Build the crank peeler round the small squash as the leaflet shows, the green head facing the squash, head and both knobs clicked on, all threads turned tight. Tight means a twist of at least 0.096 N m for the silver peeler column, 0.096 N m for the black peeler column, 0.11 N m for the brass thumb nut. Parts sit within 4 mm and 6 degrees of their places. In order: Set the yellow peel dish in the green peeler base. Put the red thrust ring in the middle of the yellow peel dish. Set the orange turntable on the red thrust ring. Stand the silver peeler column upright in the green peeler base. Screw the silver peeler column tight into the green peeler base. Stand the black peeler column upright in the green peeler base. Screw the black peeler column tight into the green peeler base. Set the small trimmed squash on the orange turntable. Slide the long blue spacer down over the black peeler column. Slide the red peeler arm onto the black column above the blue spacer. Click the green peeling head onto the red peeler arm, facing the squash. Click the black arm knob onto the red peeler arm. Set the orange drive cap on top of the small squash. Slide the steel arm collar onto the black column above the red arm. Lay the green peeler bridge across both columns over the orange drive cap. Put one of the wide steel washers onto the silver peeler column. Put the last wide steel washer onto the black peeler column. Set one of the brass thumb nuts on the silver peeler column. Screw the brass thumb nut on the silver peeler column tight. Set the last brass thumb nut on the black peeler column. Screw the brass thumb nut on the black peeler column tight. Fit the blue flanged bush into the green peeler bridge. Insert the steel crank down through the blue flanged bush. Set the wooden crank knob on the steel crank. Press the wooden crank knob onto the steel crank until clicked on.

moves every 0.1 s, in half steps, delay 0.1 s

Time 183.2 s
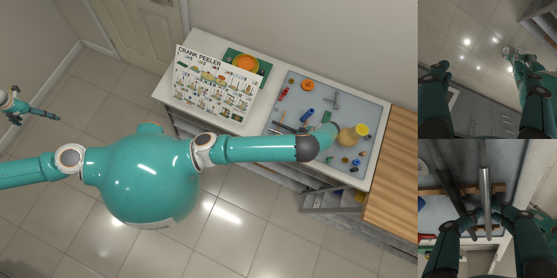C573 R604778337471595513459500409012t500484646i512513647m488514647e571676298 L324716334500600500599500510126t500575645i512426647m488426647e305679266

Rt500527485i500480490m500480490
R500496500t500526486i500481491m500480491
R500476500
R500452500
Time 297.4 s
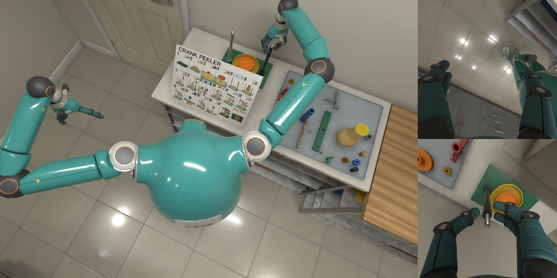C573 R571730435500600501404500471024t500478645i512519646m488519646e589669362 L369716336500600500599500511126t500575645i512426647m488426647e350679268

R500500500500390500500e502504498
R500500500502390500500
R500500500502390500500
R502502500500390500500
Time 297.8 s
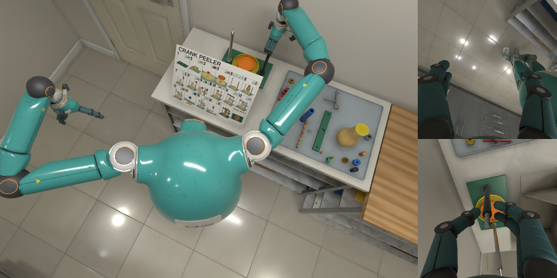C573 R571730435500600500466500406023t500480645i512519646m488520647e590672362 L369716336500600500599500511126t500575645i512426647m488426647e350679268

R500500500500390500500
R500500500502390500500
R500500500502390500500e502502498
R500500500500390500500
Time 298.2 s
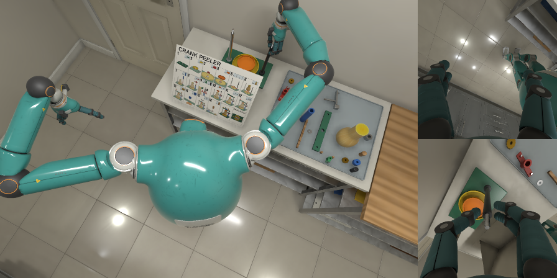C573 R571730435499600500546500411023t500480645i512519646m488520647e591673363 L369716336500600500599500511126t500575645i512426647m488426647e350679268

R498498500500390500500
R500502500502392500500
R500500500502390500500
R500500500502390500500e500500502
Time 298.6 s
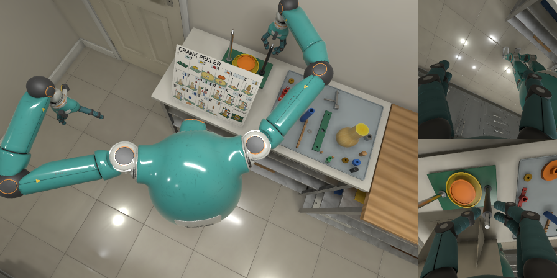C573 R571730435500600500593500464023t500480645i512519646m488520647e591675363 L369716336500600500599500511126t500575645i512426647m488426647e350679268

R500500500500392500500
R500500500500390500500
R500500500502390500500
R502500500502390500500
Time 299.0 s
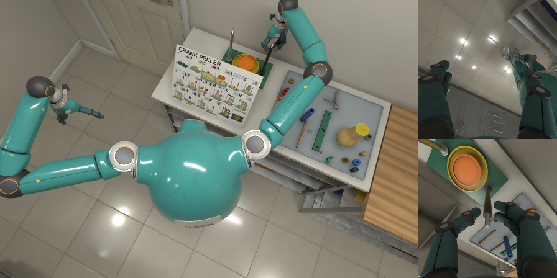C573 R571730435500600499590500543023t500480645i512519646m488520647e591676363 L369716336500600500599500511126t500575645i512426647m488426647e350679268

R500500500500390500500
R500500500500390500500e500502500
R500500500500398500500
R500498500500436500500
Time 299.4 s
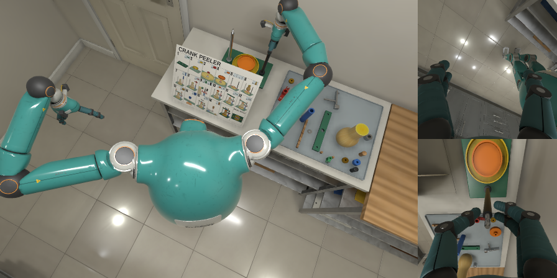C573 R571730435500600500530500595023t500480645i512519646m488520647e592677364 L369716336500600500599500511126t500575645i512426647m488426647e350679268

R500500500500476500500
hold
hold
Rt500504501i500496501m500494500
hold
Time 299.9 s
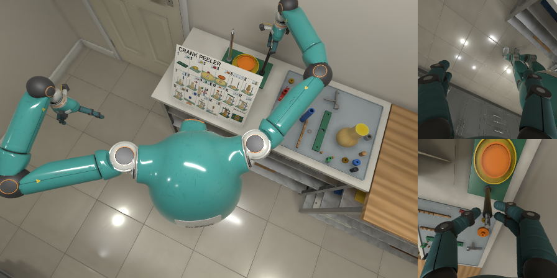C573 R571730435500600500511500599023t500480645i512519646m488520647e592677364 L369716336500600500599500511126t500575645i512426647m488426647e350679268

Rt500505500i500496500m500494500
Rt500506500i500494500m500494500
Rt500506500i500494500m500494500
Rt500501500i500495500m500494500
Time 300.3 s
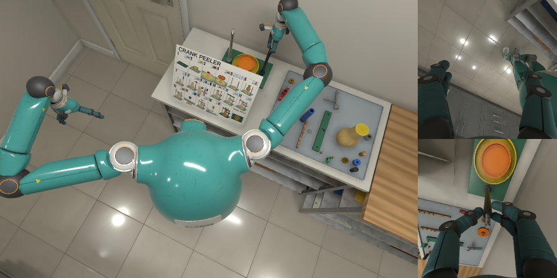C573 R571730435500600500511500599011t500485646i512514647m488512647e592677364 L369716336500600500599500511126t500575645i512426647m488426647e350679268

Rt500500499i500494500m500494500
Ri500494500m500499499
Rt500503499i500499499m500498499
Rt500510497i500496498m500494498
Rt500514494i500494496m500491496
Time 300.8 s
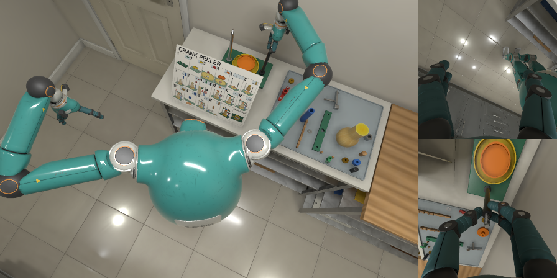C573 R571730435500600500511500599008t500485646i512509647m488509647e592677364 L369716336500600500599500511126t500575645i512426647m488426647e350679268

Rt500513495i500492496m500490496
R500500500500524500500
R500500502500568500500
R500500502500600500500
R500500502500608500500t500512495i500492497e496490500
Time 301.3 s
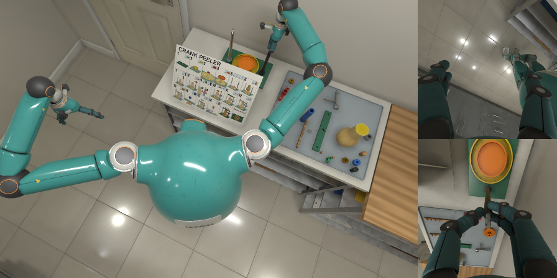C573 R571730435500600500534500594004t500487646i512509646m488508647e592677364 L369716336500600500599500511126t500575645i512426647m488426647e350679268

R500500502500610500500t500514494i500491496m500490496
R500500500500610500500t500515493i500490496m500489495
R502500500500610500500t500516493
R502500502498610500500
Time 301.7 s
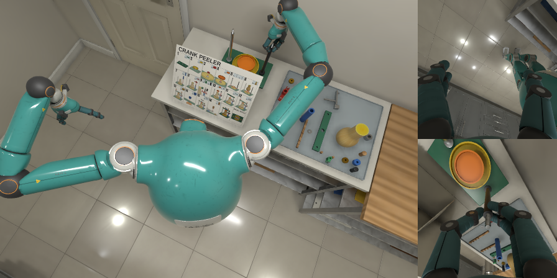C573 R570730435500600500592500540004t500487646i512508646m488507647e592676363 L369716336500600500599500511126t500575645i512426647m488426647e350679268

R502500500498610500500t500511495i500493497m500492497e496490498
R502500500500610500500t500513495i500492497
R502500500500610500500t500514494i500491496m500490496
R502500500498610500500t500516493i500489495m500489495
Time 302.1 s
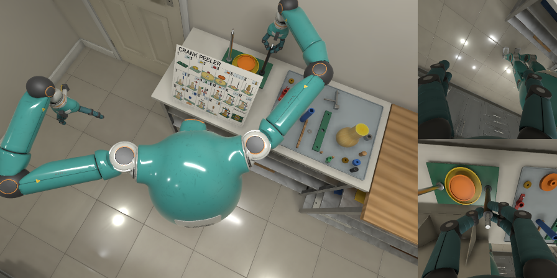C573 R570730435500600500592500460004t500487646i512508646m488508647e591674363 L369716336500600500599500511126t500575645i512426647m488426647e350679268

R502500500498610500500
R502500498498610500500e496488498
R502500498500610500500
R500500498500610500500
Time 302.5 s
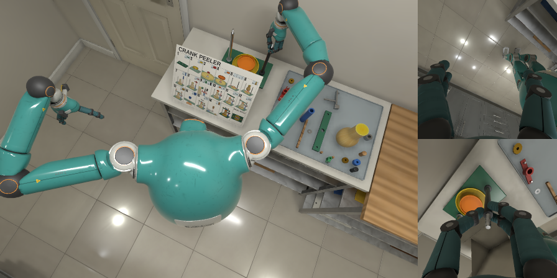C573 R571730435499600500533500405004t500487646i512508646m488507647e591673363 L369716336500600500599500511126t500575645i512426647m488426647e350679268

R500500498498610500500
R500500498498610500500
R500500498498610500500
R500500498498608500500e494488498
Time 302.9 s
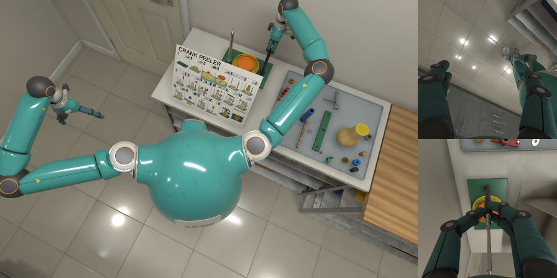C573 R571730435500600501452500412004t500487646i512508646m488507647e590672362 L369716337500600500599500511126t500575645i512426647m488426647e350679268

R498500498498610500500
R498500498500610500500
R498500498500610500500
R498500498498608500500
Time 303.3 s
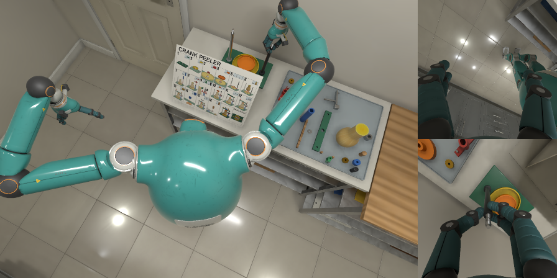C573 R571730435500600501403500475004t500487646i512508646m488507647e589669362 L369716336500600500599500511126t500575645i512426647m488426647e350679268

R498500500498608500500e492490500
R498500500500610500500
R498500500500586500500
R498500500500542502500
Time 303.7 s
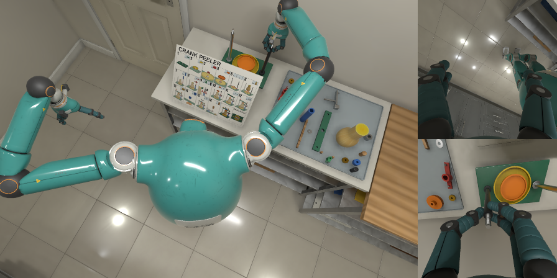C573 R571730435501600500416501554004t500487646i512508646m488507647e588668362 L369716336500600500599500511126t500575645i512426647m488426647e350679268

hold
R498500500500500500500
hold
R498500500500500500500t500508497i500495498m500494498
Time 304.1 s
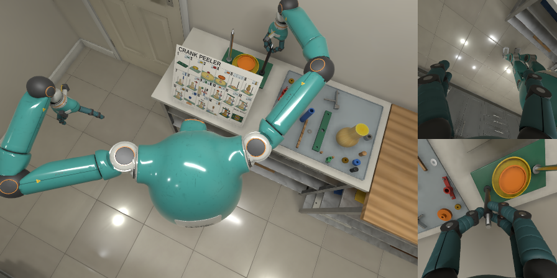C573 R571730435500600500427500568004t500487646i512508646m488507647e588667362 L369716336500600500599500511126t500575645i512426647m488426647e350679268

Rt500499500i500499500m500499500
Rt500498500i500502500m500502500
R498500500500500500500t500498500i500503500m500503500
R500500500500476500500t500497500i500504500m500504500
R500500500500432500500t500493500i500510500m500512500
R500500500500402500500t500492499m500512499e502504500
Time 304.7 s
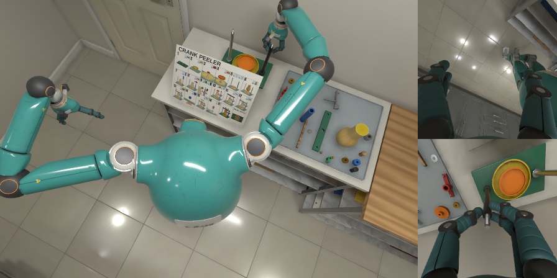C573 R571730435500600500418500558011t500483646i512512646m488511647e588668362 L369716336500600500599500511126t500575645i512426647m488426647e350679268

R502500500502392500500t500497499m500508499
R500500500502390500500m500503500
R500500500500390500500t500502500
R500500500500390500500
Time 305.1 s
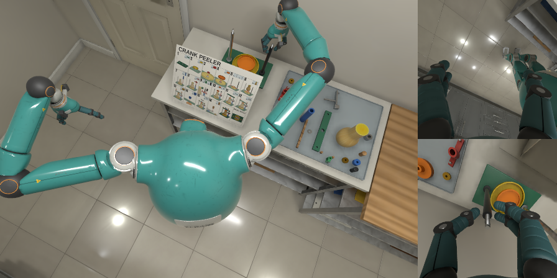C573 R571730435500600500402500482025t500478645i512519646m488520646e589669362 L369716336500600500599500511126t500575645i512426647m488426647e350679268

R500502500502390500500e502502500
R500500500502390500500
R500498500502390500500
R500502500500390500500
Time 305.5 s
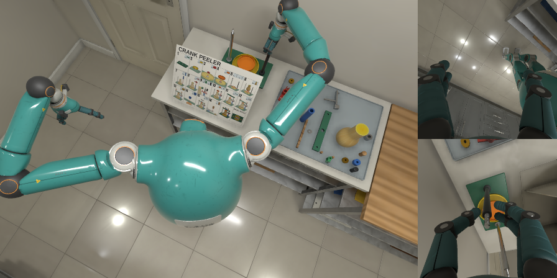C573 R571730435500600500447500415024t500479645i512520646m488520646e590670362 L369716336500600500599500511126t500575645i512426647m488426647e350679268

R500500502500390500500
R500500500502390500500
R500500500502390500500
R500500500502390500500e500502502
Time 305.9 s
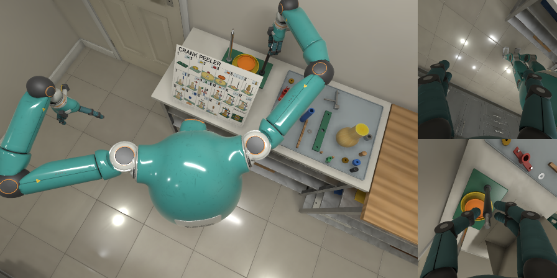C573 R571730435499600500526500403024t500479645i512520646m488520646e591673363 L369716336500600500599500511126t500575645i512426647m488426647e350679268

R500500500500390500500
R500500500502390500500
R500502500502390500500
R502500500502390500500
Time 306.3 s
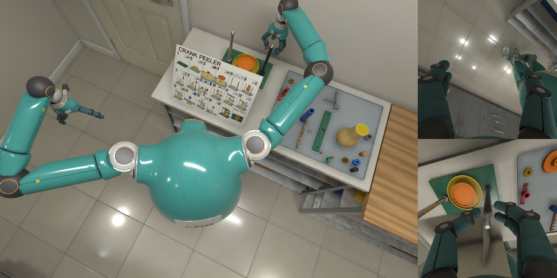C573 R571730435499600500589501454024t500479645i512520646m488520646e591674363 L369716336500600500599500511126t500575645i512426647m488426647e350679268

R500500500500390500500
R500500500500390498500e498502502
R500500500502390500500
R500498500502390500500
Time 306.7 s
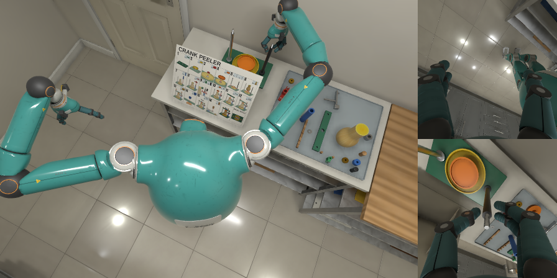C573 R571730435500600500594500534024t500479645i512520646m488520646e592676363 L369716336500600500599500511126t500575645i512426647m488426647e350679268

R500502500500390500500
R500500500500390500500
R500500500500390500500e500500500
R500500500500414500500
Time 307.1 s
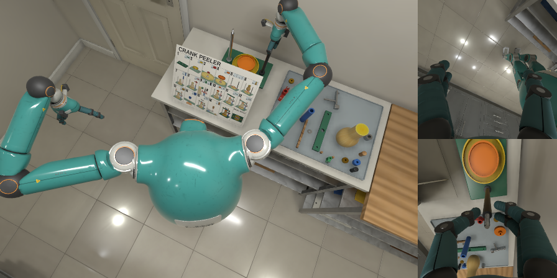C573 R571730435500600500539500592024t500479645i512520646m488520646e592678364 L369716336500600500599500511126t500575645i512426647m488426647e350679268

R500500500500460500500
hold
hold
R500500500500500500500t500504500i500496500m500496500
Rm500495500
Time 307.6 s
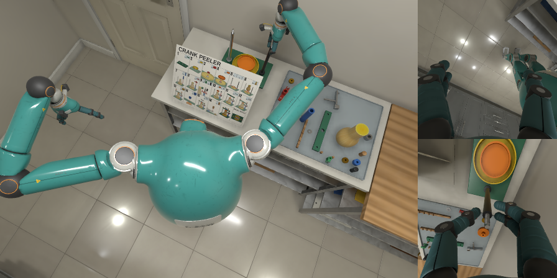C573 R571730435500600500512500599024t500479645i512520646m488520646e592677364 L369716336500600500599500511126t500575645i512426647m488426647e350679268

Rt500505500i500496500
Rt500505500i500495500m500495500
Rt500505500m500495500
Rt500499500i500495500m500495500
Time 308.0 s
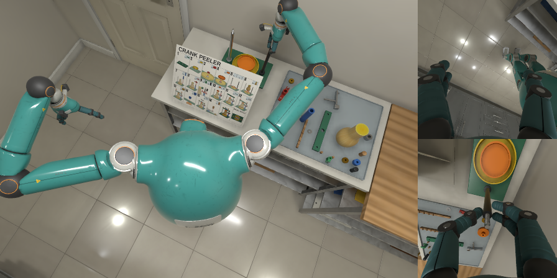C573 R571730435500600500512500599014t500484645i512515646m488515646e592677364 L369716336500600500599500511126t500575645i512426647m488426647e350679268

Rt500499500i500495500m500495500
Ri500495500m500495500
Ri500495500m500495500
Ri500499500m500495500
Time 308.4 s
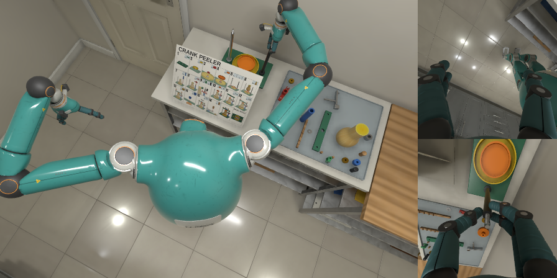C573 R571730435500600500512500599009t500484646i512510647m488509647e592677364 L369716336500600500599500511126t500575645i512426647m488426647e350679268

Rt500504499i500498499m500498499
Rt500510496i500494497m500494497
Rt500514494i500490495m500491495
Rt500511495i500492496m500493496
R500500500500508500500t500511496i500492497m500493497
R500498500500546500500i500492497
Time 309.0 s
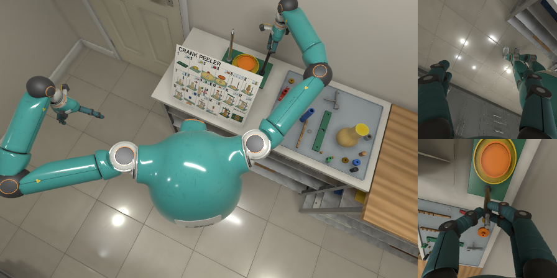C573 R571730435500600500513500599005t500486645i512508646m488507646e592677364 L369716336500600500599500511126t500575645i512426647m488426647e350679268

R500498500500586500500m500493497
R500500500500604500500i500491497
R500500500500610500500
R500500500500610500500t500510496i500492497e496488500
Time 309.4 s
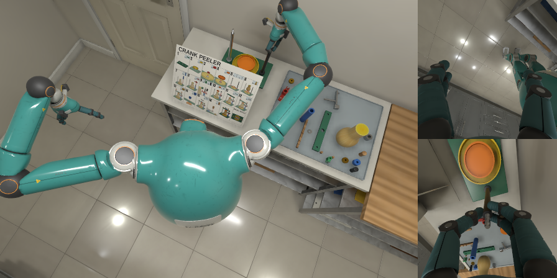C573 R571730435500600500568500573005t500486645i512508646m488507646e592677363 L369716336500600500599500511126t500575645i512426647m488426647e350679268

R500500500500610500500
R500500500498610500500t500512495i500491496m500492497
R500500500498610500500t500510496i500492497m500494498
R500500500500610500500t500512495i500491496m500493497
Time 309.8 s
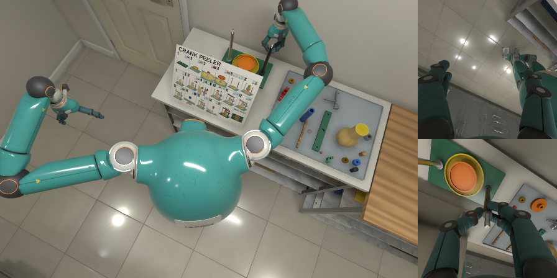C573 R571730435500600499600500499004t500486645i512508646m488507646e592675363 L369716336500600500599500511126t500575645i512426647m488426647e350679268

R500500500500610500500t500510496i500492497m500494497
R500500500498610500500t500511496m500493497e494488500
R500500500498610500500t500510496
R500500500500610500500m500494498
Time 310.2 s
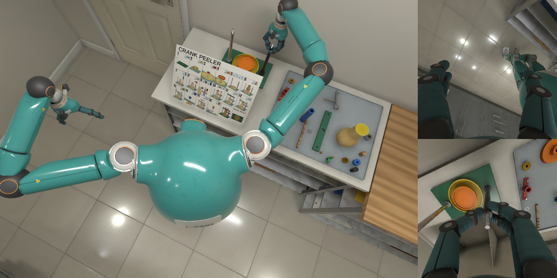C573 R571730435500600500568500426004t500486645i512508646m488507646e591674363 L369716336500600500599500511126t500575645i512426647m488426647e350679268

R502500500500610500500t500511495i500492496m500493497
R502500500500608500500t500512495i500490496m500492497
R500500500498610500500t500511495i500492496m500493497
R500500500498610500500t500510496m500494497e494488498
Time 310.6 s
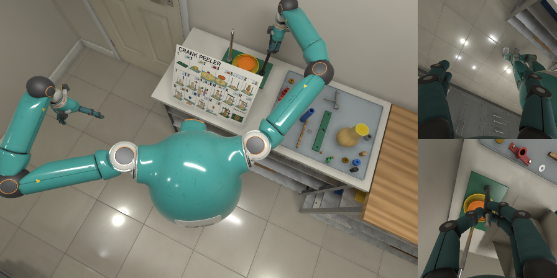C573 R571730435500600500492500400004t500486645i512508646m488507646e591673363 L369716336500600500599500511126t500575645i512426647m488426647e350679268

R500500500500610500500t500511495i500491496m500493497
R500500498500608500500t500510496i500492497m500494497
R500500498500608500500t500511495i500491496m500493497
R500500500498610500500
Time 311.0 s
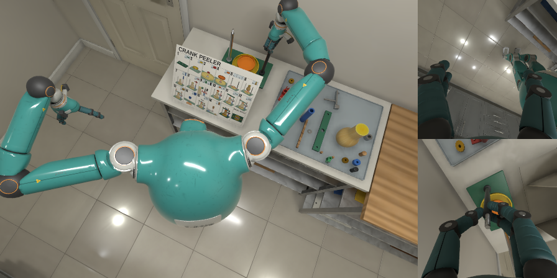C573 R571730435500600501422500438004t500486645i512508646m488507646e590671362 L369716336500600500599500511126t500575645i512426647m488426647e350679268

R500500500498610500500t500512495m500492497e492488498
R500500498500610500500i500490495m500492496
R500500498500610500500t500510496i500492496m500494497
R500500500498610502500t500511495i500491496m500493496
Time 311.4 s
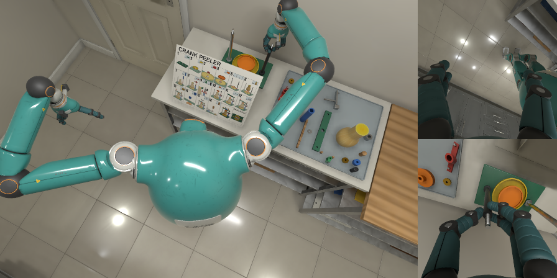C573 R571730435501600501401500516004t500486645i512508646m488507646e589669362 L369716336500600500599500511126t500575645i512426647m488426647e350679268

R498500500498602500500t500513495i500490496m500492497
R498500500500564500500t500514494i500489495m500490496
hold
hold
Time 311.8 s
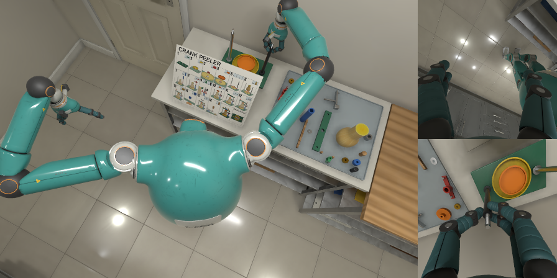C573 R571731435500600500427500568004t500486645i512508646m488506646e588668362 L369716336500600500599500511126t500575645i512426647m488426647e350679268

R500500500500500500500m500491496
Rt500511496i500491497m500493497
Rt500504499i500497499m500498499
Rt500499500i500501500m500501500
R498498500t500498500i500502500m500502500
R498498500500494500500t500497500i500503500m500503500
R500498500500454500500t500496500i500504500m500504500e498496498
R500498498500412500500t500493500i500510500m500512500
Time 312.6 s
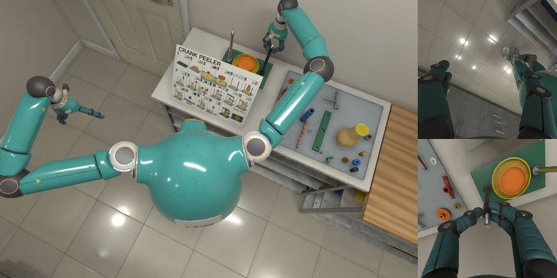C573 R571730435500600500423500564010t500483646i512511646m488509646e588668362 L369716336500600500599500511126t500575645i512426647m488426647e350679268

R500498500502394500500t500495500m500512500
R502502500502392500500t500499500i500506500m500508500
R502502500500392500500
R500500500500392500500
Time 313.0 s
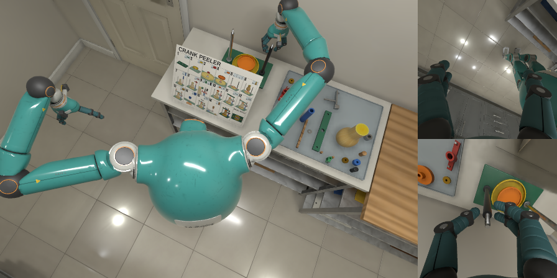C573 R571730435500600500400500491024t500478646i512519646m488520646e589669362 L369716336500600500599500511126t500575645i512426647m488426647e350679268

R500500500502390500500m500499500
R500500500502392500500e502502500
R500500500502390500500
R498498500502390500500
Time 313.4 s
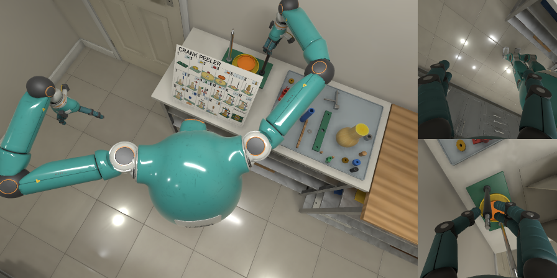C573 R571730435500600500439500421023t500479646i512519646m488519646e590671362 L369716336500600500599500511126t500575645i512426647m488426647e350679268

R500500500500390498500
R500500500500390498500
R500500500500392500500
R500500500500392500500e502504498
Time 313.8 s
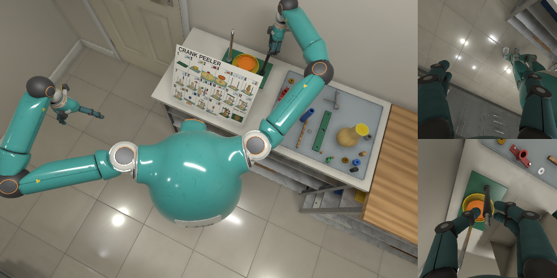C573 R571730435500600500516500401023t500479646i512519646m488519646e591673363 L369716336500600500599500511126t500575645i512426647m488426647e350679268

R500500500502390500500
R500500500502390500500
R502500500500390500500
R500500500500390500500
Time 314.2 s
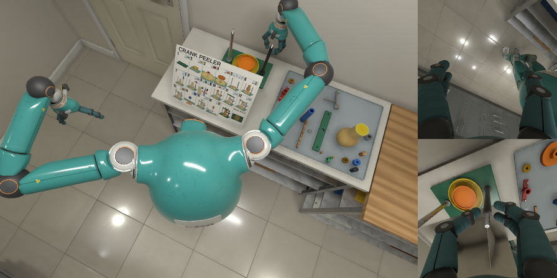C573 R571730435500600500583500445023t500479646i512519646m488519646e591674363 L369716336500600500599500511126t500575645i512426647m488426647e350679268

R498500500500390500500e500502500
R500502500500390500500
R500500500502390500500
R500500500502390500500
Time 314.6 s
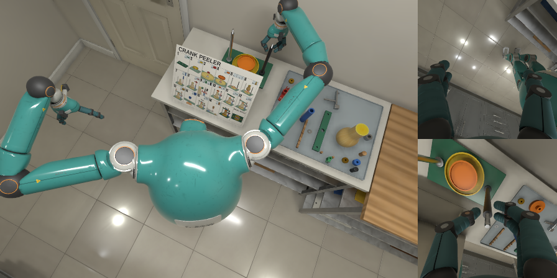C573 R571730435500600500597500523023t500479646i512519646m488519646e591676363 L369716336500600500599500511126t500575645i512426647m488426647e350679268

R500500500500390500500
R500500500500392500500e500502500
R500500500500392500500
R500498500500398500500
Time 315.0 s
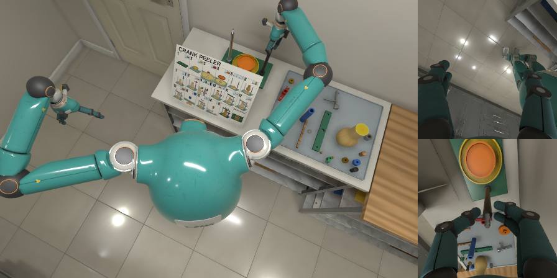C573 R571730435500600500549500587023t500479646i512519646m488519646e592677363 L369716336500600500599500511126t500575645i512426647m488426647e350679268

R500502500500436500500
hold
R500500500500496500500
hold
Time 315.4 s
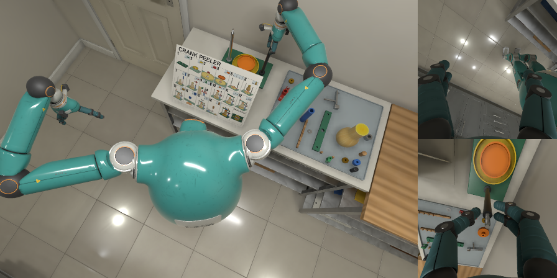C573 R571730435500600500512500599023t500479646i512519646m488519646e592678364 L369716336500600500599500511126t500575645i512426647m488426647e350679268

hold
Rt500505500i500496500m500497500
Rm500496500
Rt500505500i500495500
Rt500505500i500495500m500496500
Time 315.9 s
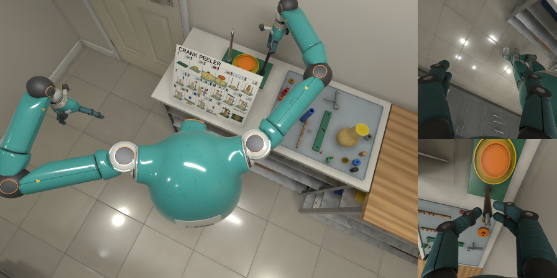C573 R571730435500600500512500599016t500483646i512516646m488517646e592678364 L369716336500600500599500511126t500575645i512426647m488426647e350679268

Rt500505500i500495500m500496500
Rt500500499i500495500m500496500
Rt500499499i500495500m500496500
Ri500495500m500496500
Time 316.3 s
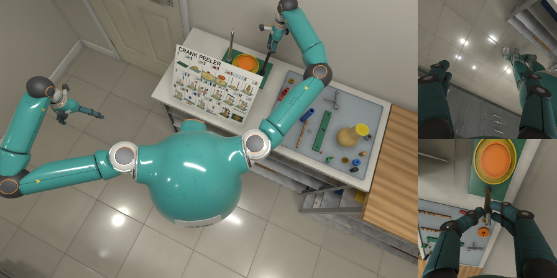C573 R571730435500600500512500599010t500486646i512511647m488513646e592678364 L369716336500600500599500511126t500575645i512426647m488426647e350679268

Ri500495500m500496500
Ri500500499m500496500
Ri500499499m500500499
Rt500512496i500491496m500493497
Rt500520491i500484493m500486493
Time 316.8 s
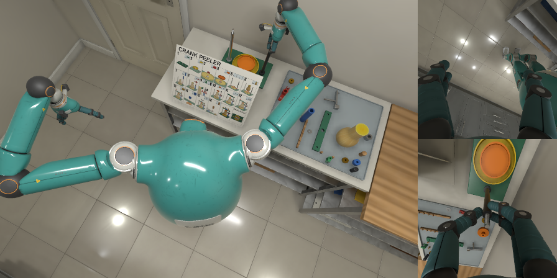C573 R571730435500600500512500599009t500484645i512509646m488510646e592678364 L369716336500600500599500511126t500575645i512426647m488426647e350679268

Rt500520490i500484492m500485493
R502500500500508500500i500485493m500485493
R502500500500546500500
R502498500500586500500i500487494e498490498
